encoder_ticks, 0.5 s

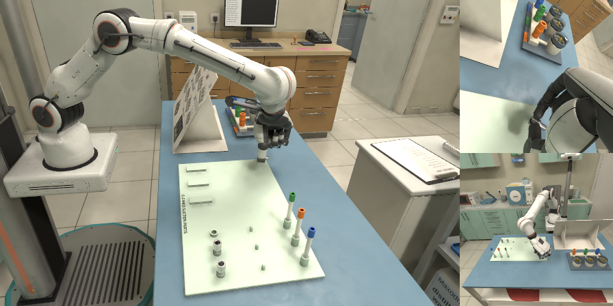R joints 23 40 69 4 87 -126, 685 -165 33, -4 -15 -99, 37 92 -15, 2, tips 25 48 154, 26 81 157, 9 63 90, -14 60 80, -31 59 72. Torso joints 450. Base. Camera 440 -939 541, 15 84 -52, 99 -16 4
2310,2501,2830,2094,3043,611,2,25,48,154,26,81,157,9,63,90,-14,60,80,-31,59,72,450,0,0,2048

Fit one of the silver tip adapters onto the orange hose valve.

2362,2442,2933,2201,2866,794,0,25,52,153,26,77,155,9,64,90,-14,60,80,-30,59,73,450,0,0,2048
